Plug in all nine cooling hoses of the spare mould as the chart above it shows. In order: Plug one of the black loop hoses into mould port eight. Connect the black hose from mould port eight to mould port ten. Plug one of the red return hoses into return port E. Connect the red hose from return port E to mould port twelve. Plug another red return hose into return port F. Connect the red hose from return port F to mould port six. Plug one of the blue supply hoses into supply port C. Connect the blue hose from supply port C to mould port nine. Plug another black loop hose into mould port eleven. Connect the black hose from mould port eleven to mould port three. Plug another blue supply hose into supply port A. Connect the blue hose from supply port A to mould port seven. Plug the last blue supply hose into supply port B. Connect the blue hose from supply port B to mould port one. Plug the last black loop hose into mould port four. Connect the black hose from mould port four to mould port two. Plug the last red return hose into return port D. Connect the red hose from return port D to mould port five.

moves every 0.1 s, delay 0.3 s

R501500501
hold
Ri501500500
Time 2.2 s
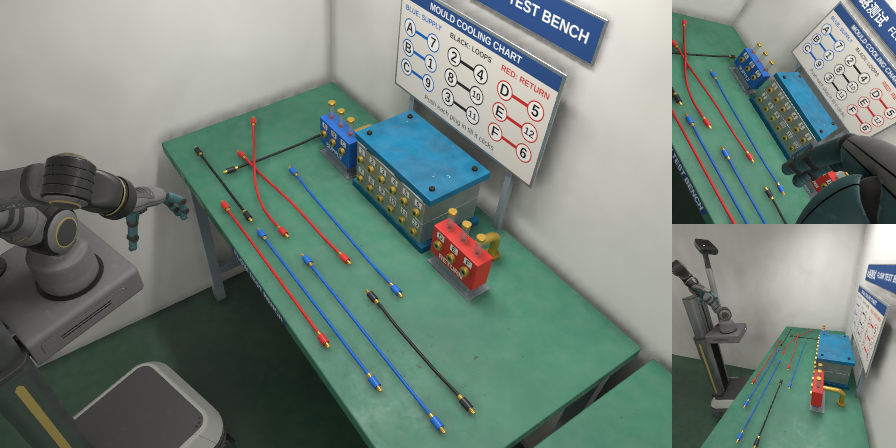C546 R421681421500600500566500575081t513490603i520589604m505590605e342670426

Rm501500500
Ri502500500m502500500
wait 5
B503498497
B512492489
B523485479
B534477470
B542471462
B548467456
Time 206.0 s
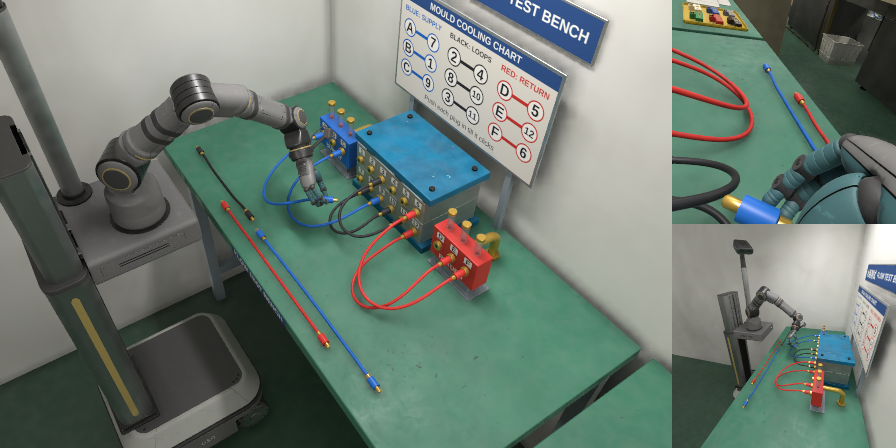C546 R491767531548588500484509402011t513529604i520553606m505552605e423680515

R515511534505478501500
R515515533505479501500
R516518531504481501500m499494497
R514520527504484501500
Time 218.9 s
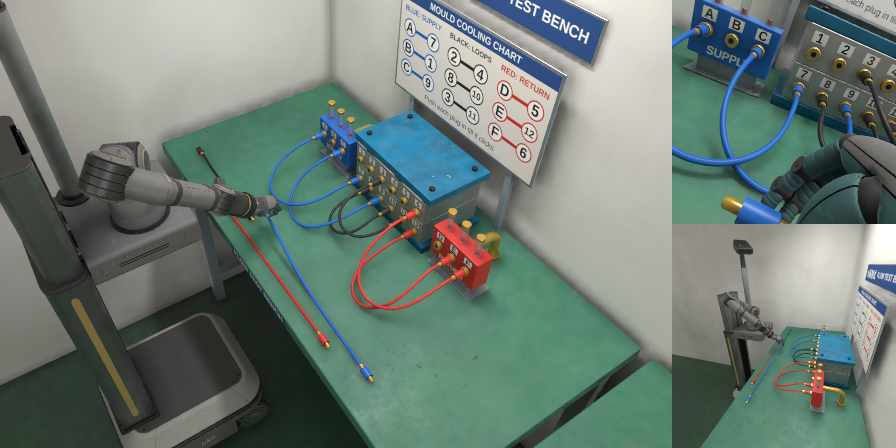C546 R451780529494592539595493531011t513527604i520551605m505550605e388687461

B500510500
R501500501 B500525499
B501538499
B501543499
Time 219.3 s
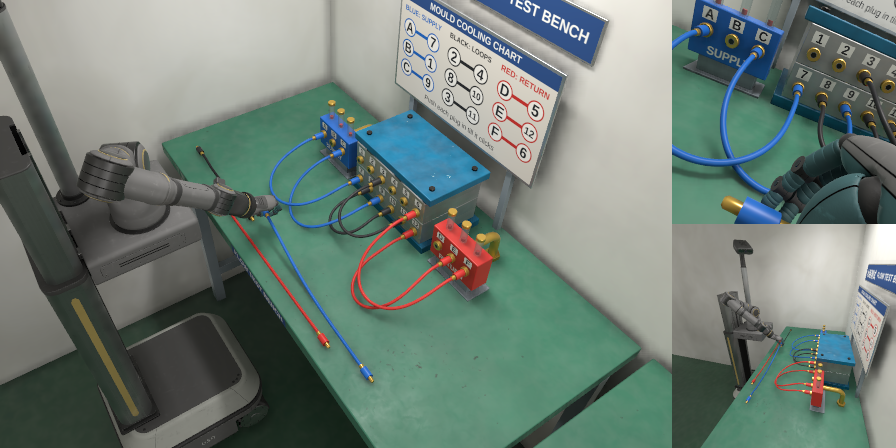C546 R451780529494592539595493531011t513526604i520551605m505550605e388687461

B501538500
B500525500
hold
Rt503512496
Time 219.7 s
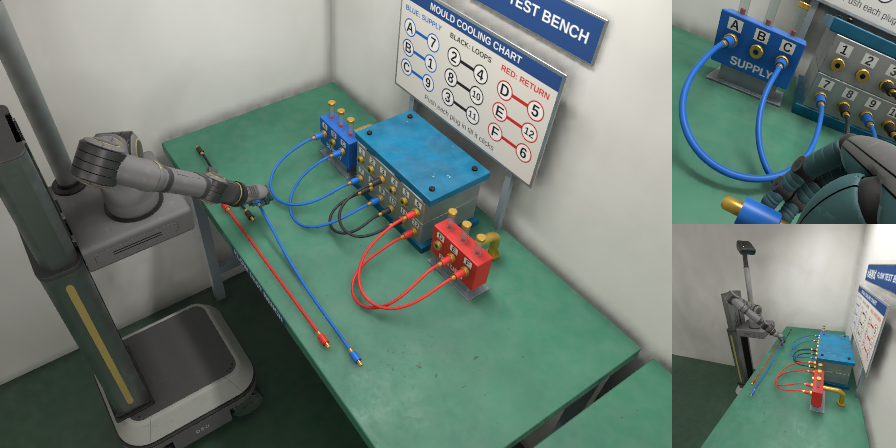C546 R444780542494592539595493531011t513526604i520551605m505550605e381687473

hold
hold
hold
hold
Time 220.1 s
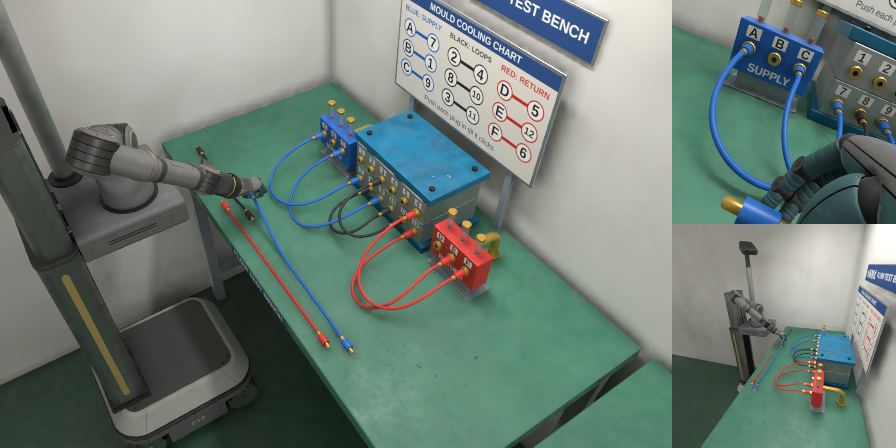C546 R440780547494592539595493531011t513526604i520551605m505550605e377687479

hold
R505497505500505501500
R510494511499511502500
R515492517499516503500
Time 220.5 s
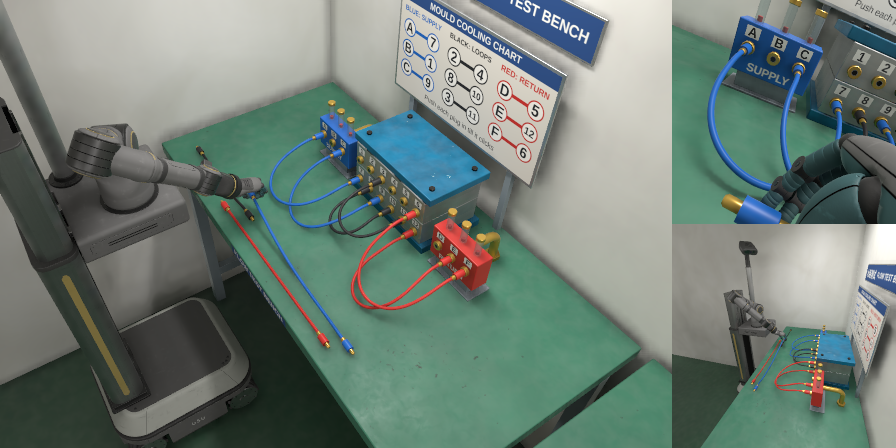C546 R441780546494592539595493531012t514526604i520551605m505550605e377687479

R517491519499519503500
R519490520499521504500
R520489521499521504500
R520489521499521504500t502514495i498490496m500495498
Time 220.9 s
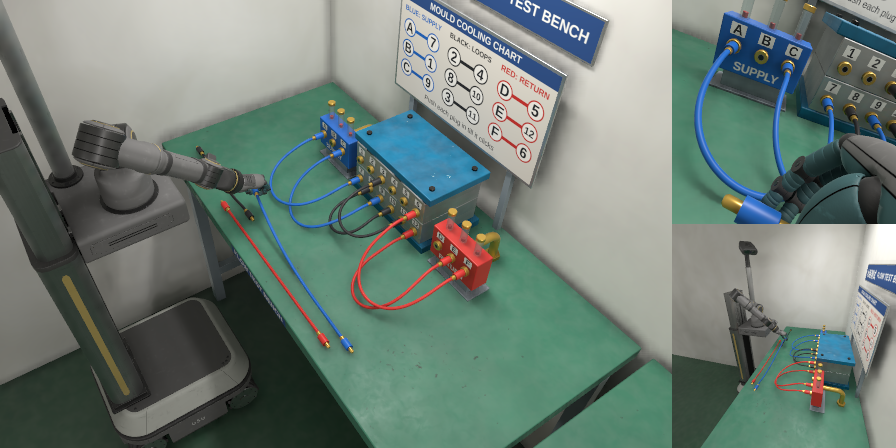C546 R443779549496592539597495523012t514526604i520551605m505550605e382683483

R520489521499521504500t502516495i498489496m500494498
R520490520500521503500t502518494e516487539
R521490520500521503500i498489496e515492534
R521491520500521504500e516497529
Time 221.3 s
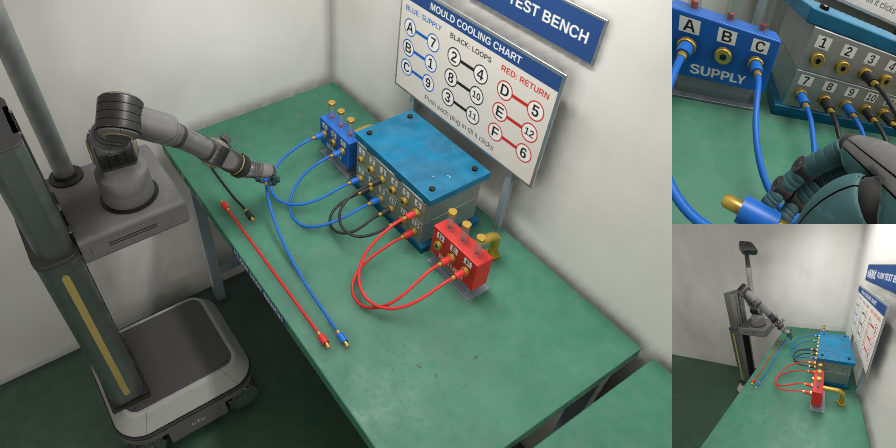C546 R451775557502592538600500494011t514526604i520551605m505550605e390675496

R521491521501521504500i498488496m499493497
R521492521501521504500
R522493521501521504500
R523495521501521504500
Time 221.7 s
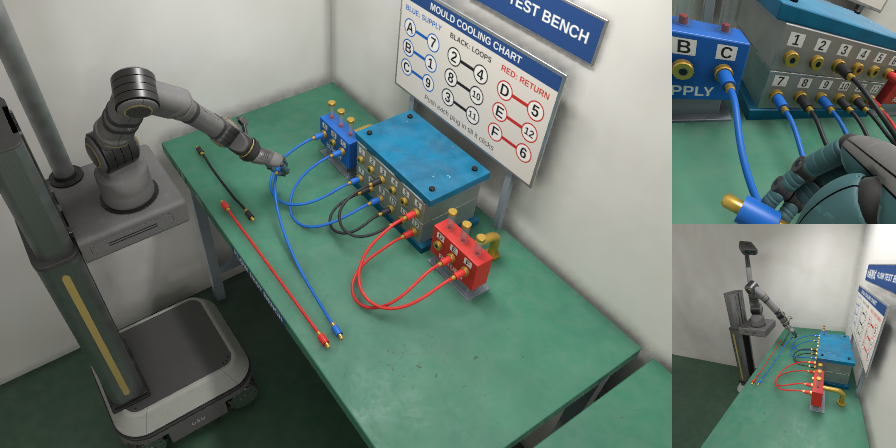C546 R458771564508593537595505468011t514527604i520551605m505550605e396671509

R523496521502521503500
R523497521502521503500
R523497520502521503500
R523497521502521503500
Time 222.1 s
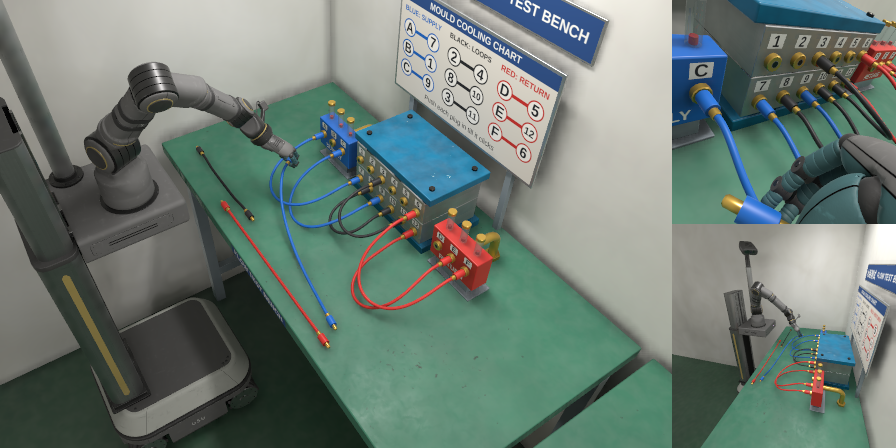C546 R467769572513592536583510445011t514527604i520551606m505550605e404674517

R522498520503521503500
R519498518503518502500
R516500515502515501500
R514506516502513501500
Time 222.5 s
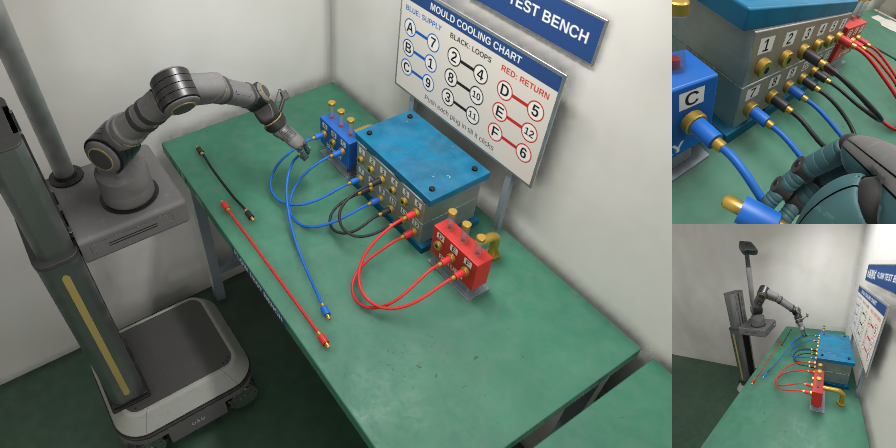C546 R474768578517592535567514428011t514527604i520551606m505550605e413681524

R513514517502511501500
R510517517501509501500
R508515514501507500500
R504509508
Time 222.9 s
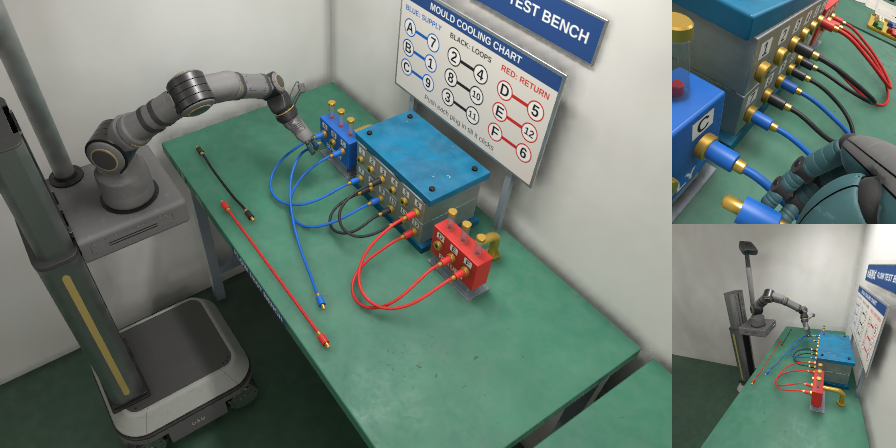C546 R482768585523592533548519414011t514527604i520551606m505550605e418687531

Rt502512496i498490496m501496498
hold
hold
hold
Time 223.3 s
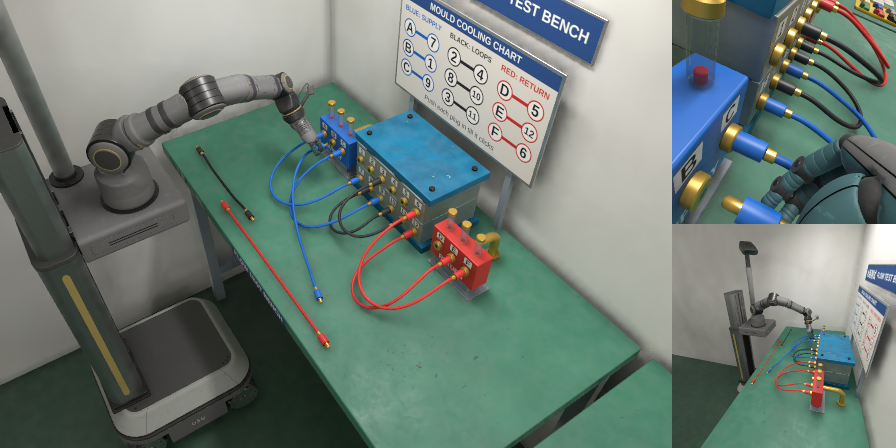C546 R485773590525591532539521410011t514527604i520551606m505550605e422694538

hold
R500499499
hold
hold
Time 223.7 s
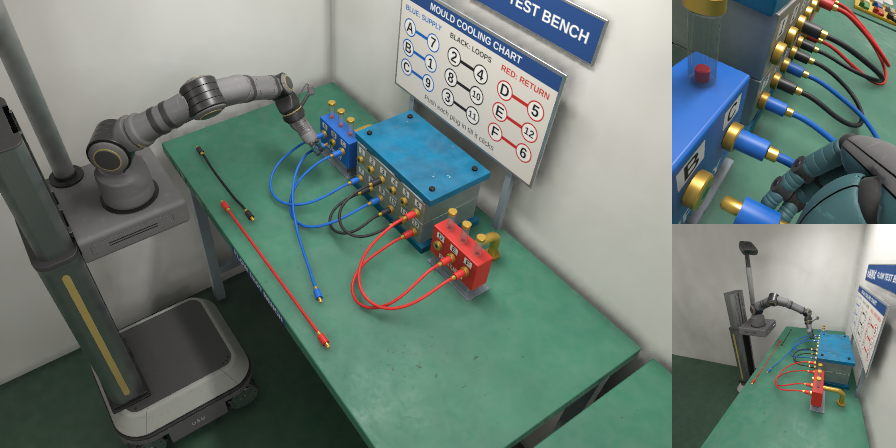C546 R485774590525591532539521410011t514526604i520550605m506550605e422694538

hold
R503500502499501502500
R506500503497501504500
R508500504
R508500504499500502500
R506500504
R505499504500501500500
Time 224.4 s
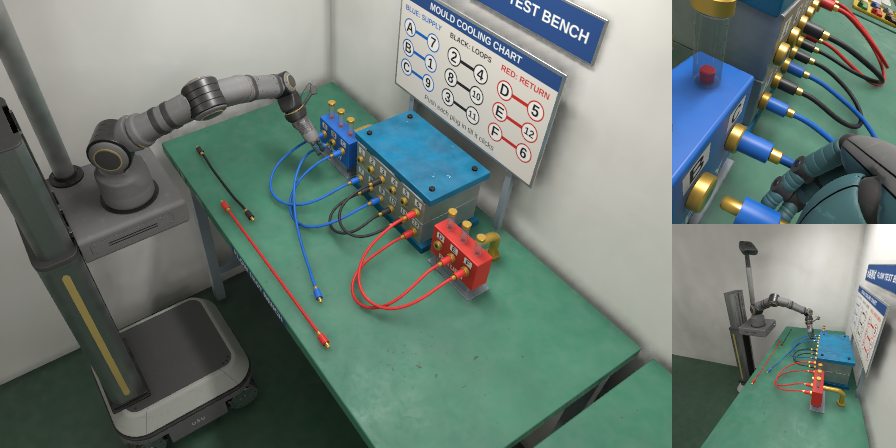C546 R486774591523593530538520410011t514526604i520550605m506550605e422696539

R503499503t503513496i498491497
hold
Rt504514496
Rt504515495i498489496m499495498
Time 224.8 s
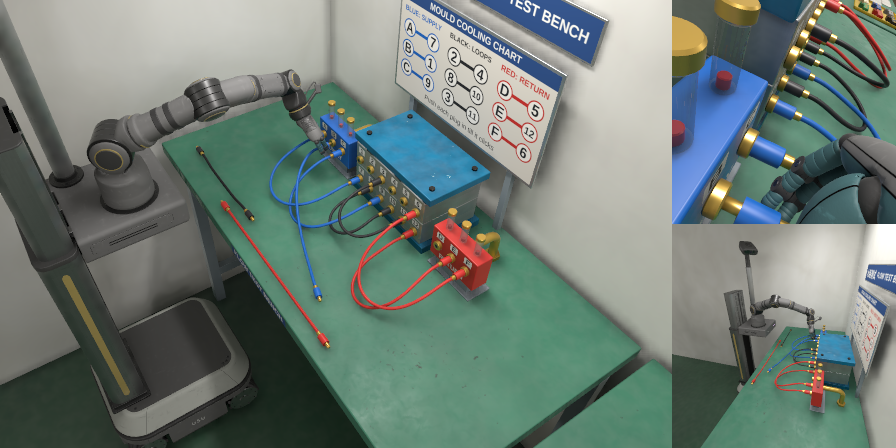C546 R488774592522593529537520409011t514526604i520550605m506550605e423698541

Rt504517494m499494497
R502500500t504521492i498487495m499492497
R503500501t505524490i497485494m499490496
R504500502500501500500t505525489i497484493m500490495
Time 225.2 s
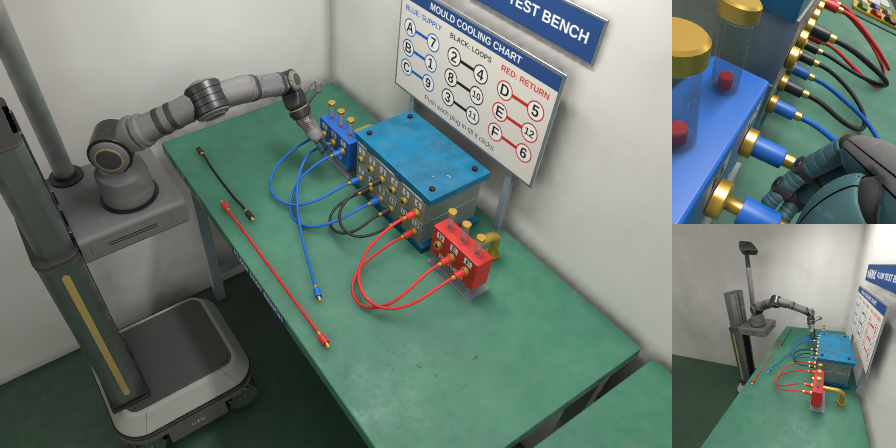C546 R488774593522593529537520409011t514526604i520551605m505550605e423699542

R505500504m500490495
R506500505
R508500506501501500500
R508500507
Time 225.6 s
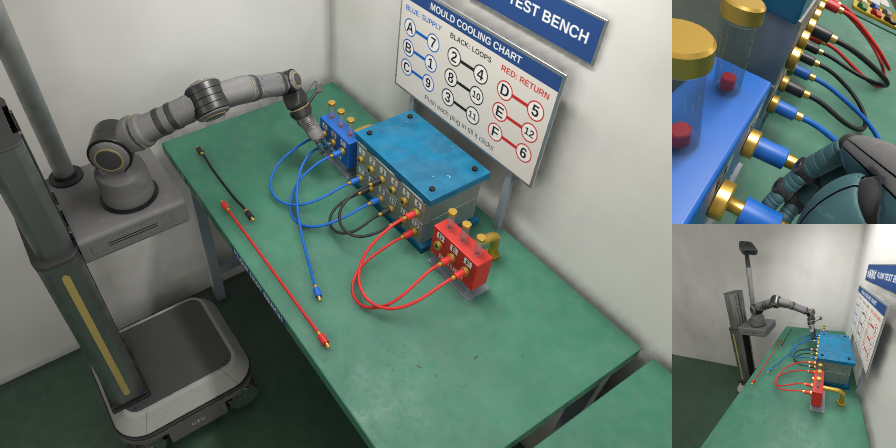C546 R489774593522593529537520409011t513527604i519550605m505550605e423699542

R509500508501502500500
R509500509
R509500509500501499500t504524490i498486495m499488494
R507501508
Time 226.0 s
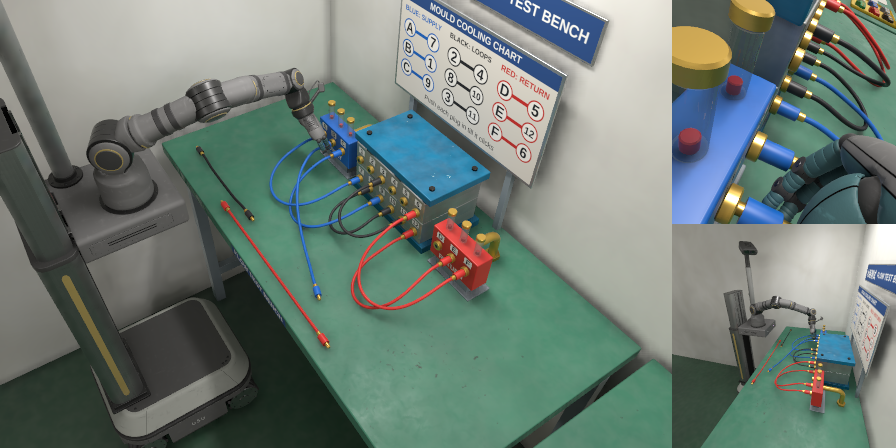C546 R490774594522593529535520408010t512528604i519551605m505551605e424701544

R506501508
hold
hold
R502501502501500500500
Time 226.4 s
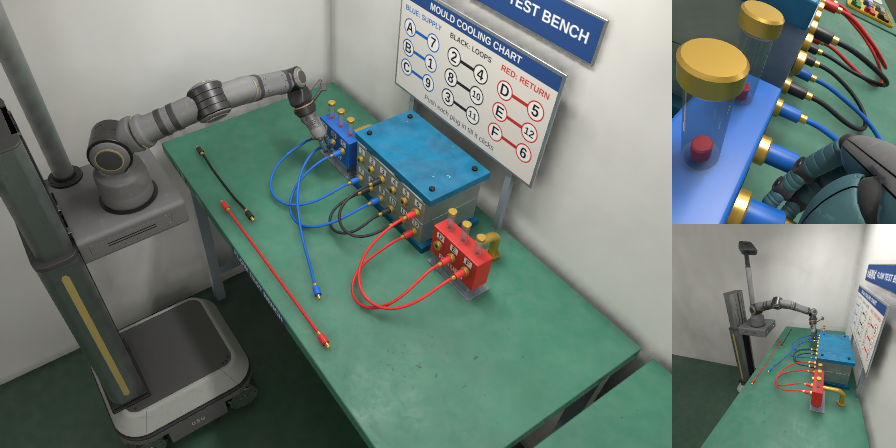C546 R491774594523593528533519408010t510529603i519552606m504552605e424703546

R499500498500500500500
R498500497
R498500497t503517493i499489496m500490496
Rt500506498i500496499m500497499
Rt499500500i500501500m499501500
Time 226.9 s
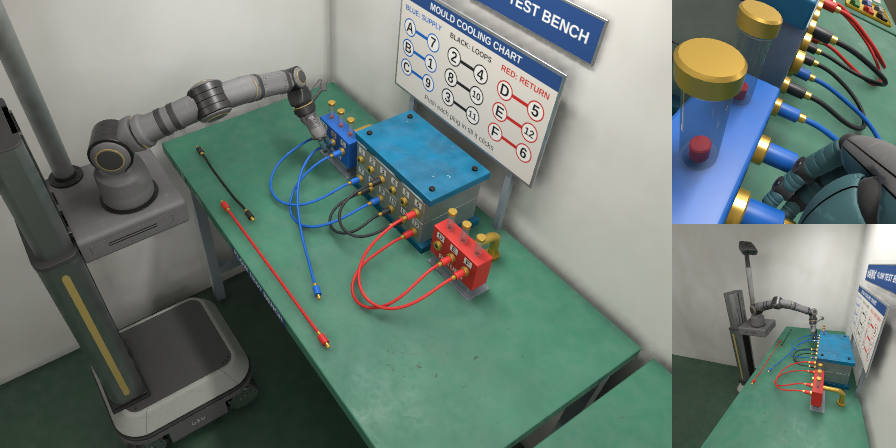C546 R491774594523593527533519407010t511529603i519552606m504552605e424702546

Rt499500500i499502500m499502500
Rt499500500i499503500m499503500
Rt499499499i499503500m500503500
Rt500495500i500506500m500506500
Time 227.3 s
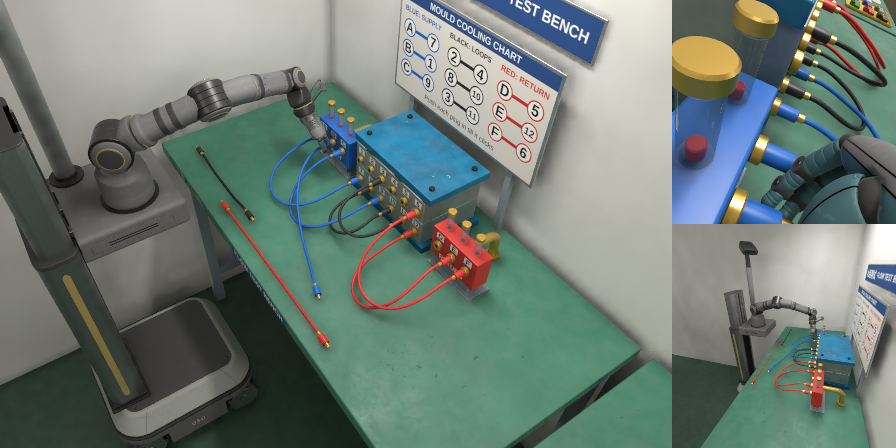C546 R491774594523593527533519408013t511527604i520553606m504553605e424701545

Rt501493500m501504500
hold
Rt502497501m501501500
R499497499
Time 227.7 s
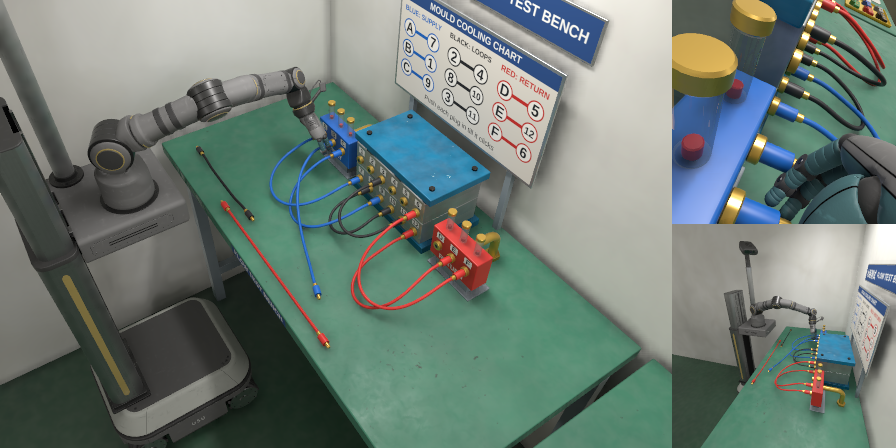C546 R490774594523593527533519407021t511524604i519557606m504558605e424701545

R495482495
R490466489e494478483
R481459483
R473463478
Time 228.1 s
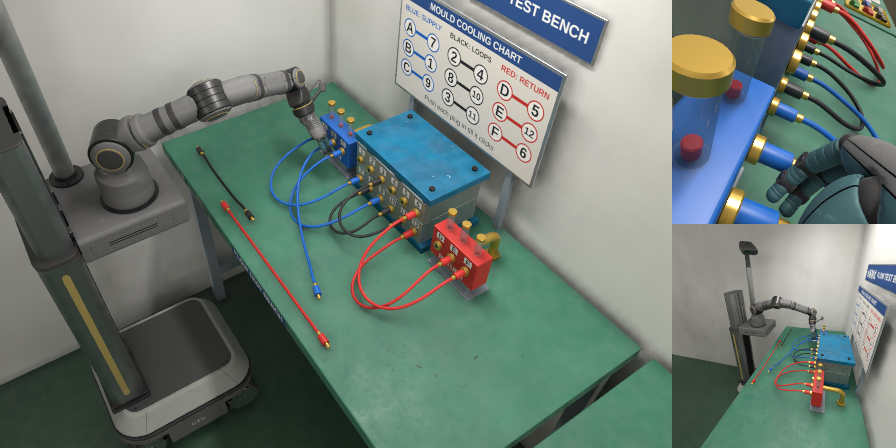C546 R490773594523593527533519407027t512519605i519560606m505559605e424701545

R465471475
R462479474
R472488481
hold
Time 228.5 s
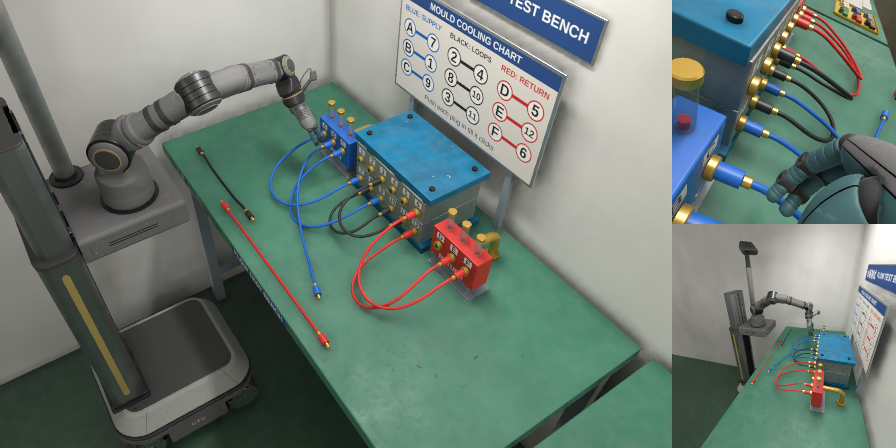C546 R483760588523593528533519408027t513519605i519560606m505559605e420691537

hold
hold
hold
B500499500
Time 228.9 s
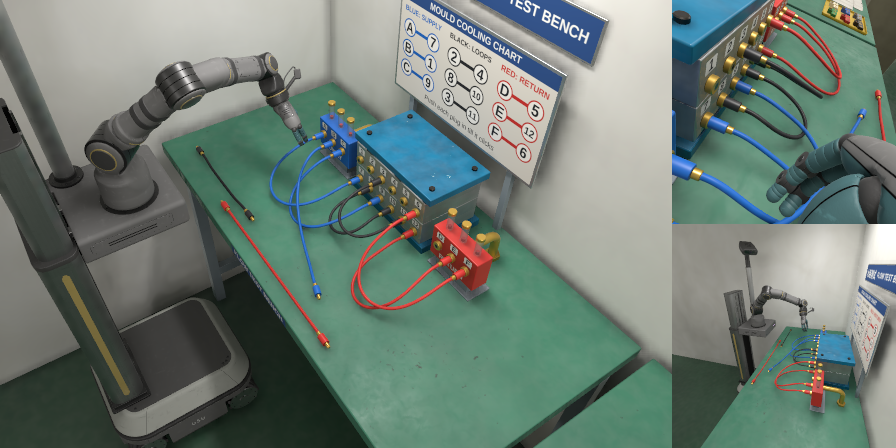C546 R474756582523593528533519408027t513519605i519560606m505559605e413681530

B500491500
R500500499 B500476500
B500461499
B499451499
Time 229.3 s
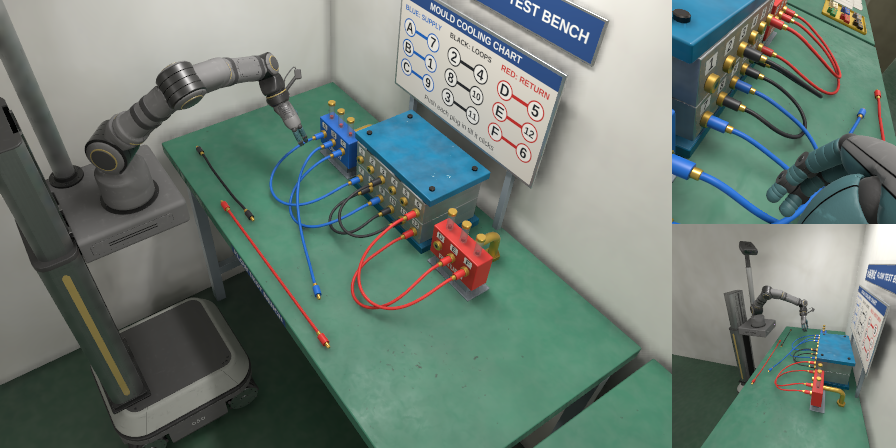C546 R474756582523593527533519407027t513519605i519560606m505559605e413681530

B499448499
B500451499
B500461499
B500476500
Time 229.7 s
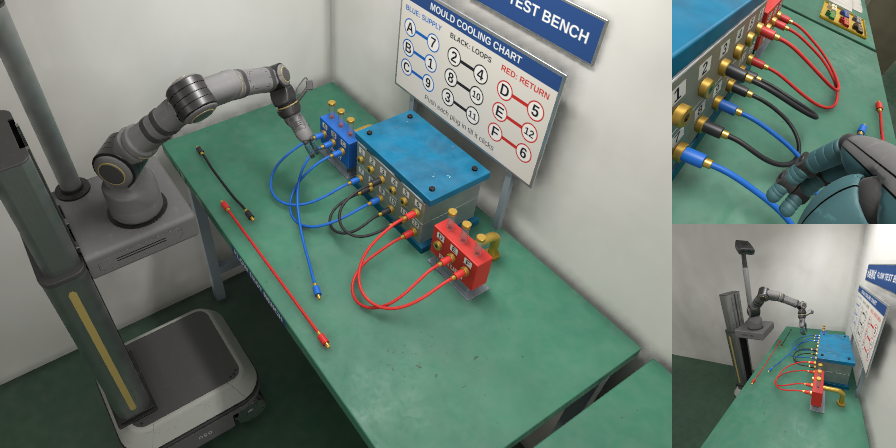C546 R484756566523593527533519407027t513519605i519560606m505559605e421681517

hold
hold
hold
hold
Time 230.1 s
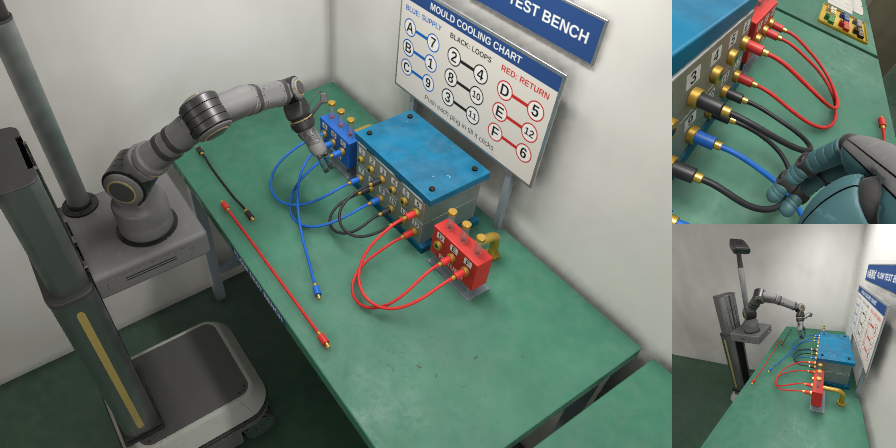C546 R492756553523593528532519407027t513519605i519560606m505559605e430681502

hold
hold
hold
R499501489499505499500
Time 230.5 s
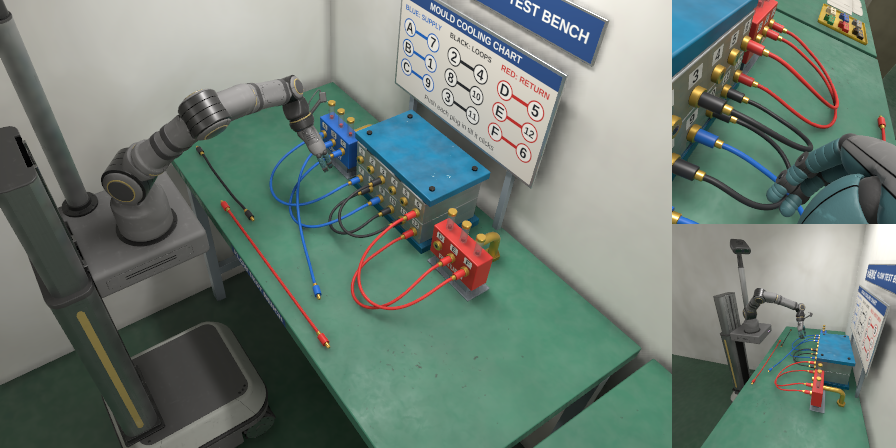C546 R491756554523593527533519407027t513519605i519560606m505559605e430681502

R498503478498511499500
R497505468497517498500
R497507465497519498500
R497508466496521498500
R497509467496521499500
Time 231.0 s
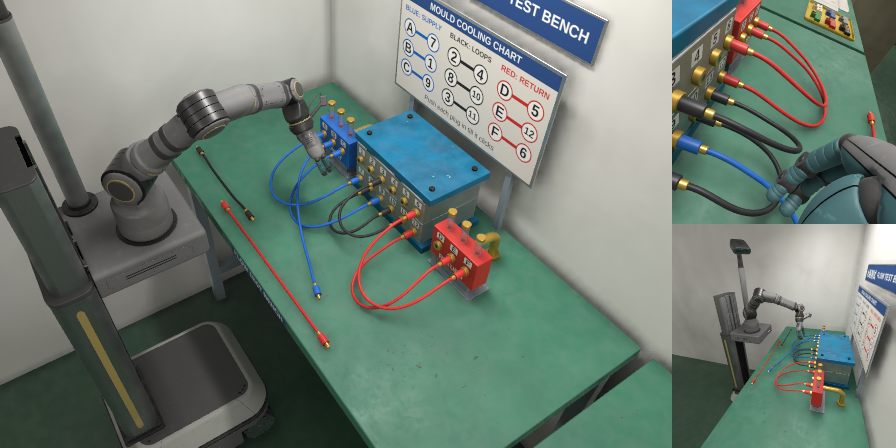C546 R491756549526594524525518405027t513519605i519560606m505559605e430680502

R497510469496522499500
R497510470496522499500
R497510470495522499500
R498510471495521500500
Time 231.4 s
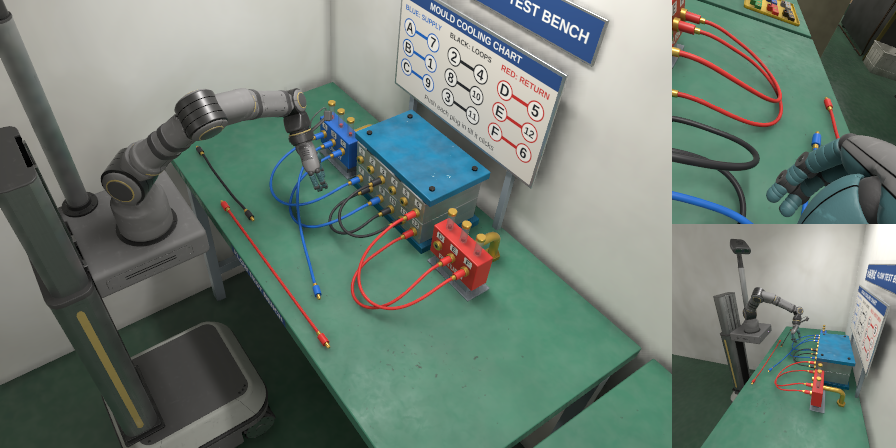C546 R489759537533594512500513401027t513519605i519560606m505559605e429680500

R498510471495521500500
R498510471495521500500
R498510471495521500500
R498510471496522500500
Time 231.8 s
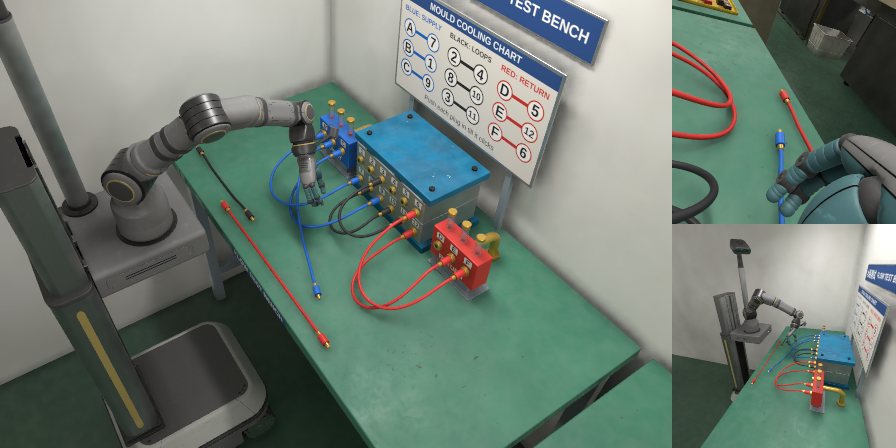C546 R489763527535594500477508403027t513519605i519560606m505559605e431682500

R499511471496522501500
R499511470496522501500
R499511470496521502500e510517492
R498511470496521502500
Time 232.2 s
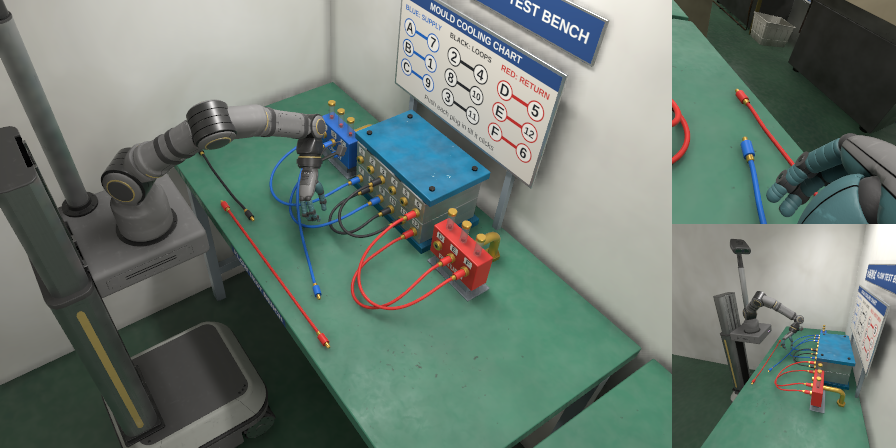C546 R488767514532593484448503414027t513519605i519560606m505559605e433685499

R498511470496521502500
R499512470496521502500
R499514470496521502500
R499517470496521503500
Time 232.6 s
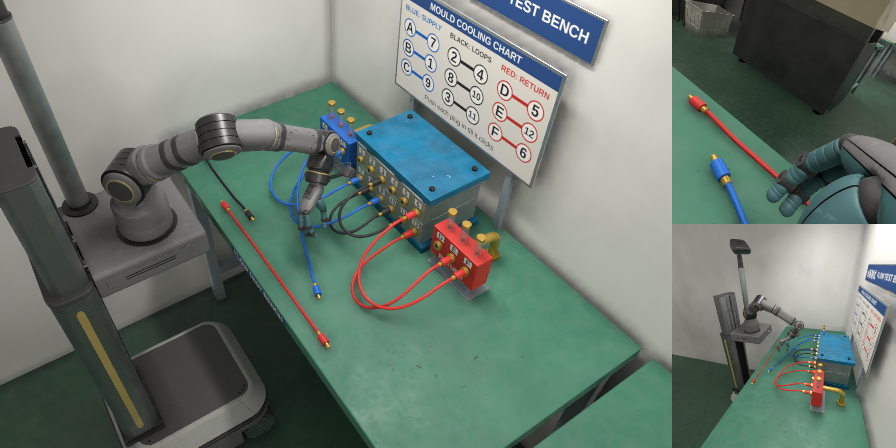C546 R487771503524593471427498431027t513519605i519560606m505559605e437691497

R499522469496521503500
R499525470497521503500
R499525473497519503500
R499521478498515502500
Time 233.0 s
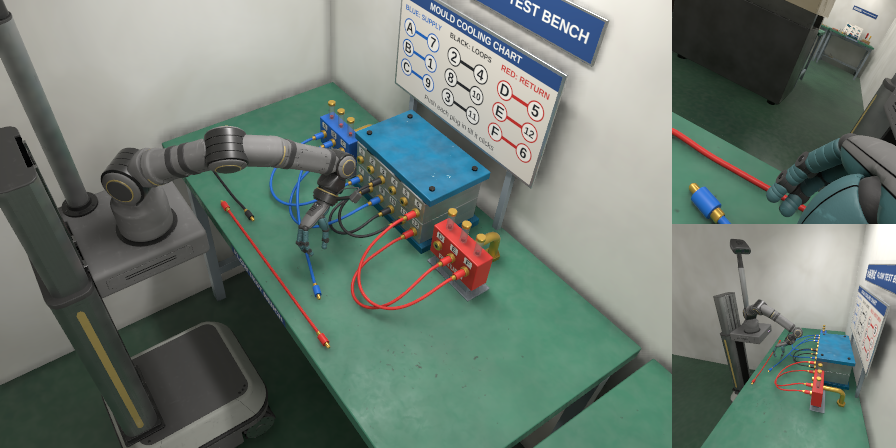C546 R486777492512592462412492453027t513519605i519560606m505559605e440698494

R500514487
R500506494
R500501499500501500500
hold
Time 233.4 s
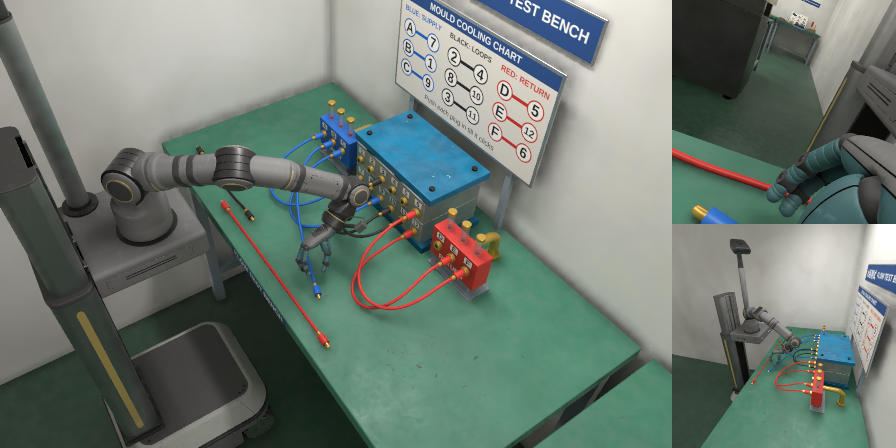C546 R485785482500591458404488474027t513519605i519560606m505559605e443709492

hold
R500510495501500500500
R500520490502500500500
R500524488
